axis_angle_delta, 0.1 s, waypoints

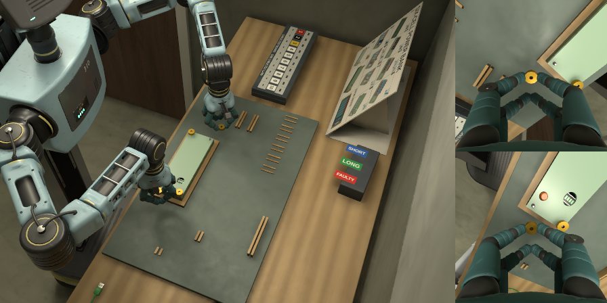R 363 -156 77, 0 0 -100, 90 43 0, 13, tips 18 -14 130, 19 16 131, -19 6 127, -19 -6 127. L 454 135 78, 0 1 -100, -85 -53 -1, 13, tips 18 15 130, 19 -15 130, -19 -7 127, -19 6 127. Base. Camera 716 -782 1199, -15 58 -80, 97 25 0

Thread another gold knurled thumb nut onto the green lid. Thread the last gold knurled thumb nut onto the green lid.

right position: 0.9 2.6 0.3; rotation: 0.00 0.01 1.00 31.2; gripper: 0.0; thumb: 0.0 1.0 -0.4; index: 0.0 -1.6 -0.7; middle: 0.0 -0.5 -0.3; ring: 0.0 0.5 -0.3
left position: -1.0 -1.5 0.1; rotation: 0.00 0.00 1.00 37.5; gripper: 0.1; thumb: 0.0 -0.9 -0.3; index: 0.0 1.6 -0.7; middle: 0.0 0.6 -0.3; ring: 0.0 -0.6 -0.3
base: 0.0 0.0 0.0
